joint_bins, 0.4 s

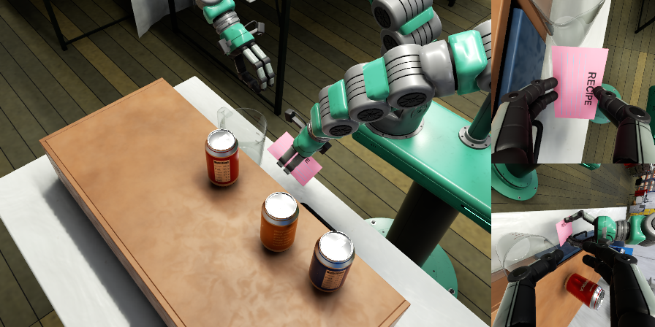R joints 14 6 27 15 -5 38 -112, 446 -384 260, 4 77 -64, 4 64 77, 28, tips 0 -23 146, 12 22 147, -12 22 147. L joints -49 8 10 22 -1 17 44, 461 -245 127, 0 -37 -93, -100 -8 3, 53, tips 0 39 146, 12 -31 147, -12 -31 147. Camera 1023 177 973, -43 -45 -78, -73 69 0

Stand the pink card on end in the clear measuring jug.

128 128 128 129 128 128 128 56 128 128 128 128 128 128 128 128 128 119 122 151 130 125 122 93 78 128 128 128 128 128 128 128 128 128
